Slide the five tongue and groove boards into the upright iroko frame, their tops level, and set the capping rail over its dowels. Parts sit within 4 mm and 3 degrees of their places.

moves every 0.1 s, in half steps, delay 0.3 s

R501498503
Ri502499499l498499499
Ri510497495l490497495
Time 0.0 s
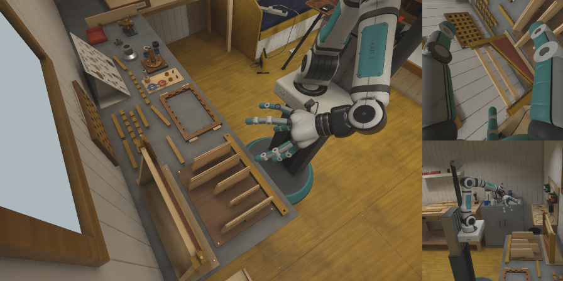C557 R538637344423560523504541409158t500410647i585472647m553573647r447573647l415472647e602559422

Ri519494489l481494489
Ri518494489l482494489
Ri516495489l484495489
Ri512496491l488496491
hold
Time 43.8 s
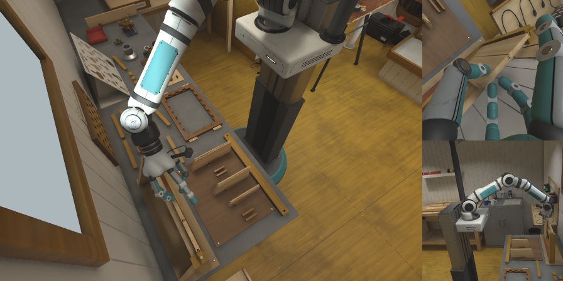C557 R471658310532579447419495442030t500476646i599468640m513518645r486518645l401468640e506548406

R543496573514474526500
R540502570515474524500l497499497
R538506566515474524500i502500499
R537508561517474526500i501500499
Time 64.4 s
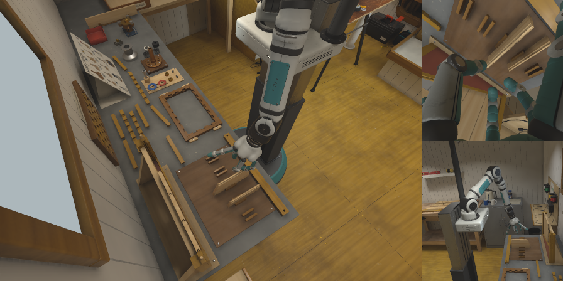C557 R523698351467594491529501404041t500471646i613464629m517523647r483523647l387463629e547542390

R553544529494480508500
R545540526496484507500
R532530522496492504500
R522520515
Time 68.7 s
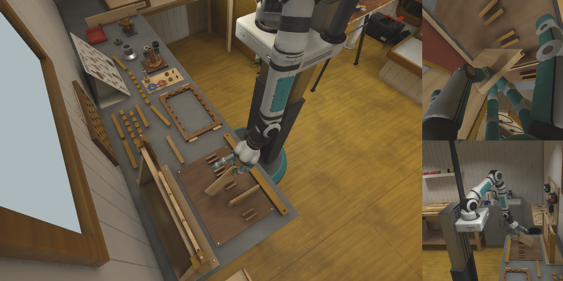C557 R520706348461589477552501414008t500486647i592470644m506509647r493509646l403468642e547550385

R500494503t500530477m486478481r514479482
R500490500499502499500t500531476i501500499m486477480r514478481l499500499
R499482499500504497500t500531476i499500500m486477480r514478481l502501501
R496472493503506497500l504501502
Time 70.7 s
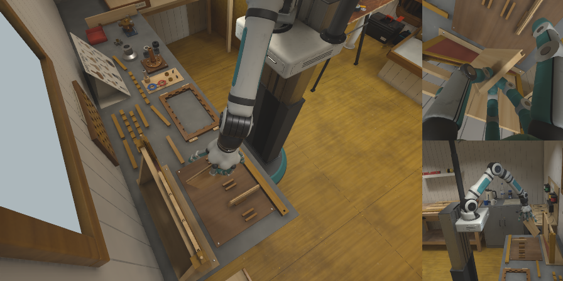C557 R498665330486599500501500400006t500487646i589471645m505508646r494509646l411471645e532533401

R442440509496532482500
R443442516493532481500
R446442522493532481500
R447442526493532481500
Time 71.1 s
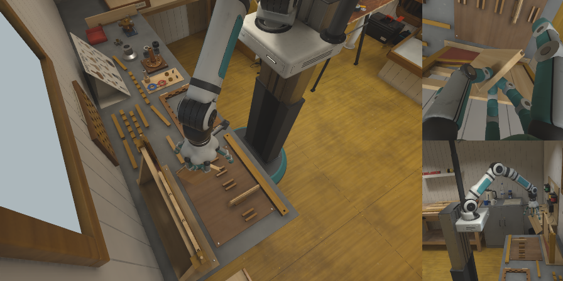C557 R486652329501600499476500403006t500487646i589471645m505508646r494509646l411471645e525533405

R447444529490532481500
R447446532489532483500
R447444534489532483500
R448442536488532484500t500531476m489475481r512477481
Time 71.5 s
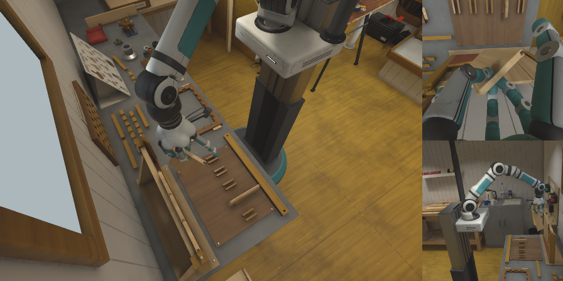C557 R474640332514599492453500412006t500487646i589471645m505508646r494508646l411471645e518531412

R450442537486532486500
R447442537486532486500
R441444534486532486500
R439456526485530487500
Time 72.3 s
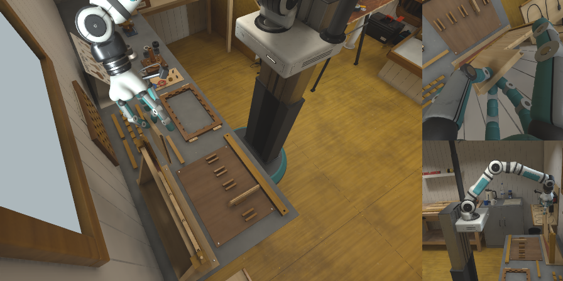C557 R450618344525590463418500443006t500487646i589471645m505508646r494508646l411471645e509527427

R484498501
R493498501
hold
hold
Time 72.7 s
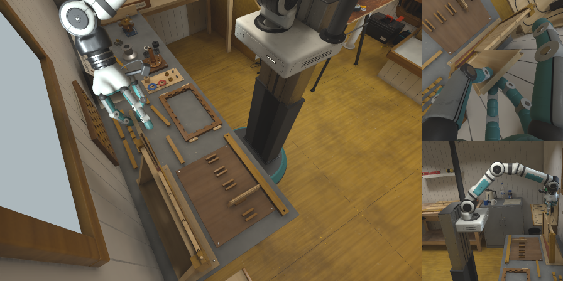C557 R442617344525587457414500449006t500487646i589471645m505508646r494508646l411471645e505530427

hold
Rt500531475m490475481r511477481
hold
R500496506
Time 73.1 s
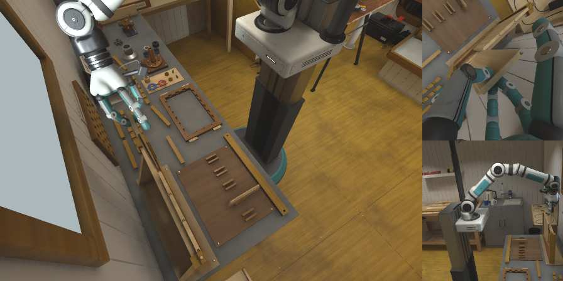C557 R442618343525587457414500449006t500487646i589471645m505508646r494508646l411471645e505530426

R501496507
hold
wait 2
R503504500499500499500
R503510497
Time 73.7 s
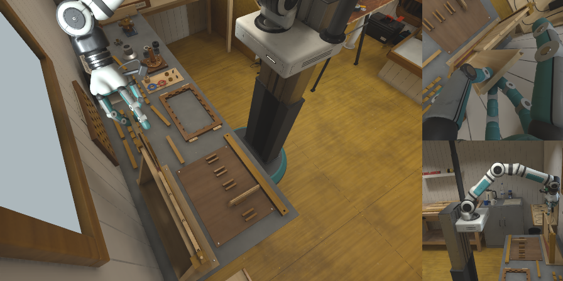C557 R442617344525587457414500449006t500487646i589471645m506508646r494508645l411471645e505530427

R501514499m491475481r510477482
R501514501500498500500
R503516506
R501516504
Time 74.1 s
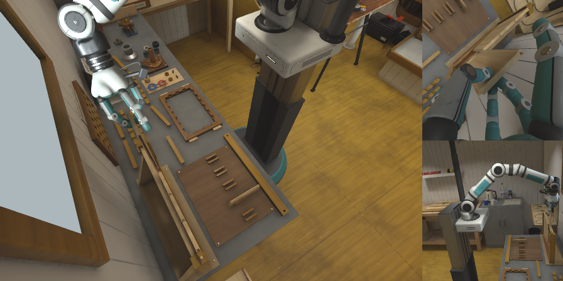C557 R442620343526587457414500449006t500487646i589471645m506508646r494508645l411471645e504531426

R501514504
R501510504
R501504504
hold
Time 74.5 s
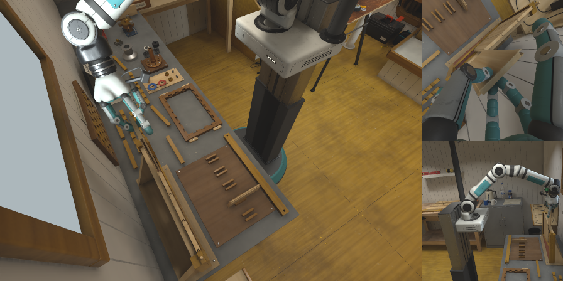C557 R442623343526587457414500448006t500487646i589471645m506508646r494508645l411471645e504532425

hold
R501520504
R500546503501502499500
R501576501
R501596501
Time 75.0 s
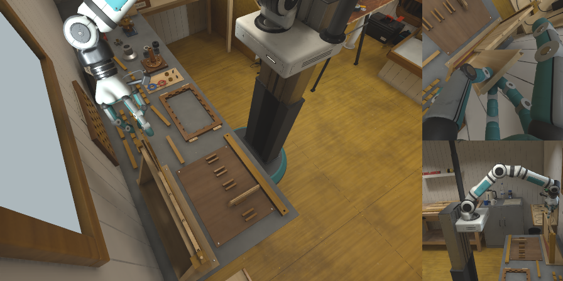C557 R442625343526587457414500448006t500487646i589471645m506508646r494508645l411471645e503533425

R503606503
R501606504
R501606504m492475482r509477483
R501602504
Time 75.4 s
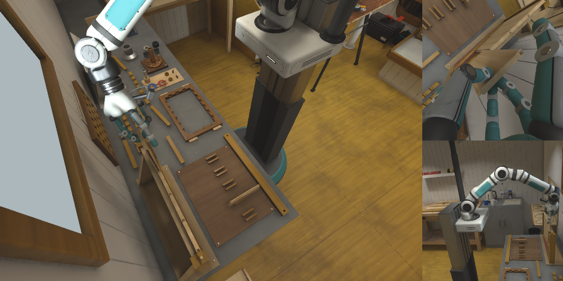C557 R442640343527587458414501449006t500487646i589471645m506508646r494508645l411471645e499538422

R501578504499500501500
R501548504
R501524504
R503514503
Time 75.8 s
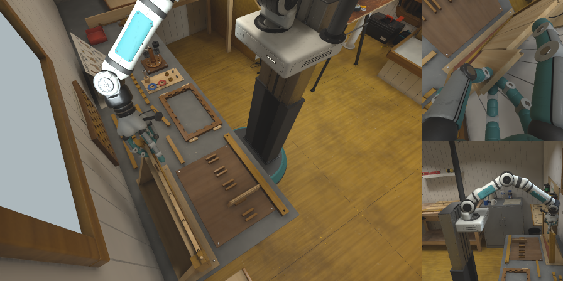C557 R442663343527587458414502449006t500487646i589471645m506508646r494508646l411471645e493550418

R501508501
R500506503
R500502503
hold
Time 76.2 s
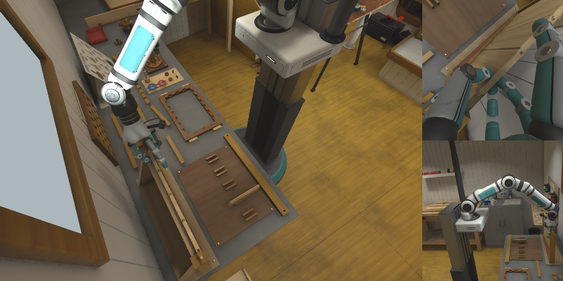C557 R443671343526587458414501449006t500487646i589471645m506508646r494508646l411470645e492554416

R500500503
hold
Rt500525482m491483488r507482488
Rt500509495m498493497r502494497
R500498503t500499500m501500500r499500500l500501500
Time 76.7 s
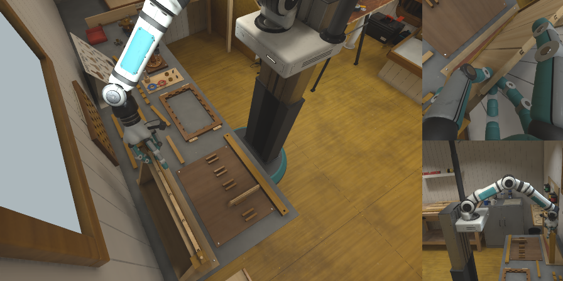C557 R442672343526587457414501449007t500486646i589471645m506509647r494509646l411470645e492555416

Rl500501500
R500496503t500500499m500501499r500500499l500501500
R501488504t500500499m500501499r500501499l500501500
R503476503t500498499m502502499r499502499l499500500
R507456504500498500500t500494500i508497496m505506500r496506500l495499497
R520444503500494503500t500490500i515495492m507509501r494509501l484496491
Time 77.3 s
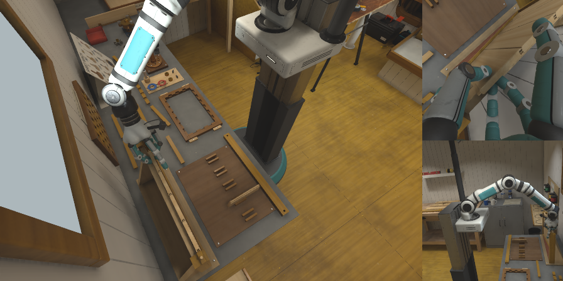C557 R442672343526587457414501449011t500484647i589471645m507510647r492510646l411470645e492555416

R551448498501486507500t500489500i518494488m508511501r492510501l483495490
R582464493503476511500t500489500i515495489m508510500r493510501l486496491
R598490492504470513500t500494500m505507500l490497492
R599514490504468516500i506498495
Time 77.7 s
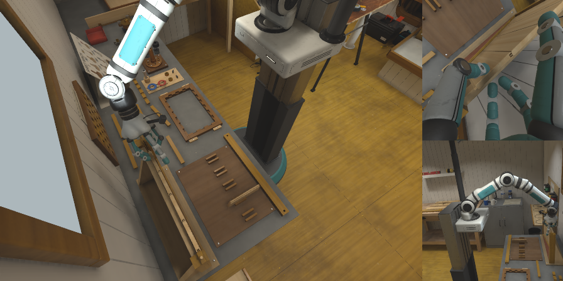C557 R445663343526587458415499447027t500476646i599468640m512516647r488516646l401468640e494549418

R592528489504466516500
R586532492504466516500i502500498r499501500l497499497
R582534493504468516500
R578536494504468516500i501500499l498500498
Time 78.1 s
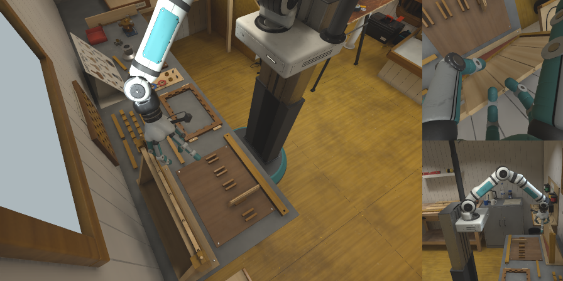C557 R466663340524591466430493429045t500469646i611464631m518524647r483524647l390464632e505539415

R575536494504466516500i503499497l497499497
R572536494504466516500
R571538496504468516500i503499497
R569538497504468516500
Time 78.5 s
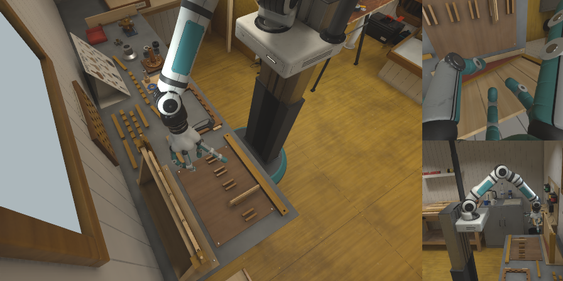C557 R482671338521595475450488414046t500469646i610464632m518525647r482525647l390464632e512537410

R569540500504466516500
R569540500504466516500
R569542500504468516500
R568540498503468517500
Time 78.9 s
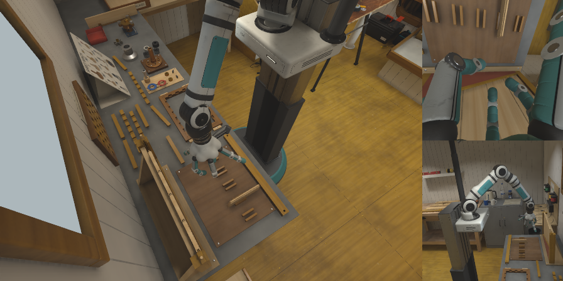C557 R497679337515597482475486404046t500469646i612464630m518525647r482525647l388464630e520538403

R569544503504468518500
R571546504505466517500
R571548504504466516500
R572550506504468516500
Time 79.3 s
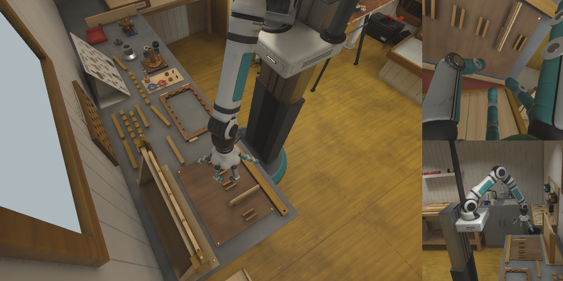C557 R512689336506599488501488401046t500469646i612464630m518525647r482525647l388464630e528541397

R576554510503468517500
R580556511503468517500
R580560517503468514500
R577560520504470513500
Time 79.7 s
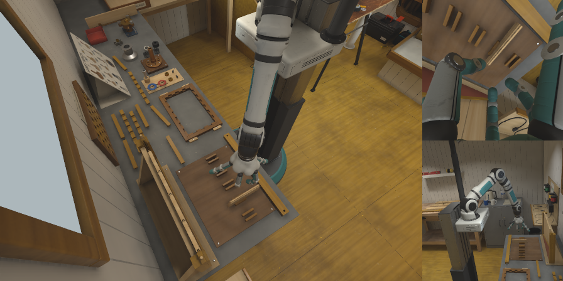C557 R527700337496600492526493404046t500469646i612464630m518525647r482525647l388464630e538546389

R565552521503478511500
R549540519501486507500
R534528518500494503500
R520518514
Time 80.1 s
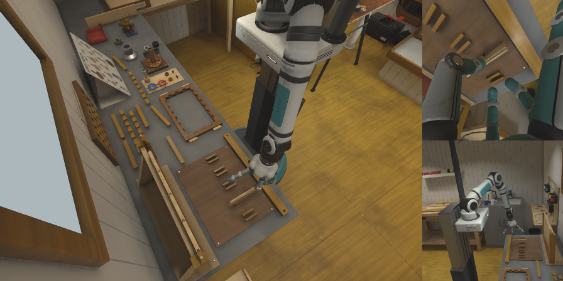C557 R545714340486599492549500413046t500469646i612464630m518525647r482525647l388464630e554557382

R510510510
hold
hold
hold
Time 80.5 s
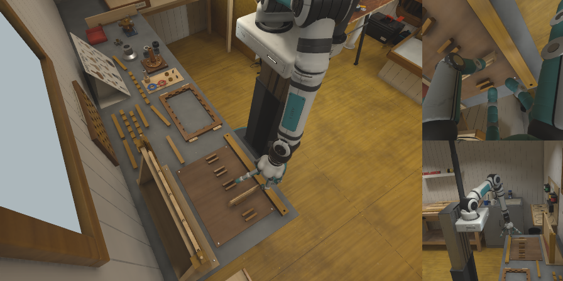C557 R550719343485599492551501414046t500469646i612464630m518525647r482525647l388464630e559561380

hold
hold
R499498501
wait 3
R492534497t500503500i501499499m498497500r502497500l499500499
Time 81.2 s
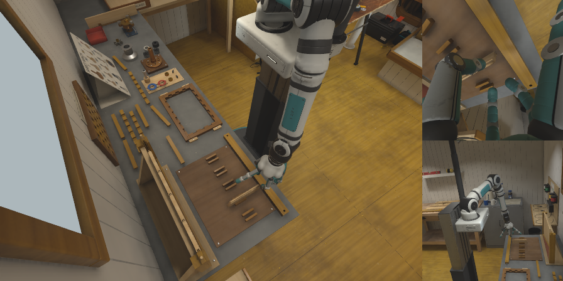C557 R550719342485599492551501414046t500469646i612464630m518525647r482525647l388464630e558561380

R485570493499500501500t500505500m497496500r503496500
R482586493m497496500r503496500
R487576493t500505500i501500499m497496500r503496500
R493554498497498500500t500505500m497496500r503496500
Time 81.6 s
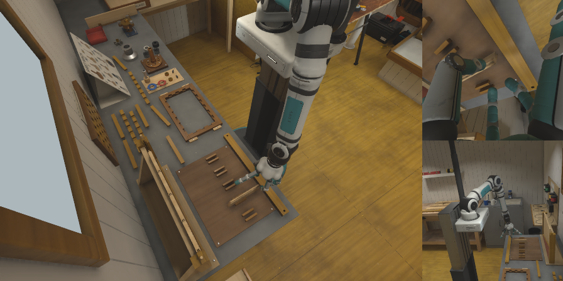C557 R548727341485599492551501414041t500471646i612463630m517523647r483523647l389464631e557568378

R496532501t500505500m497496500r503496500
R499512501t500505500m497496500r503496500
Rt500505500m497495500r503495500
Rt500505500m497495500r503495500
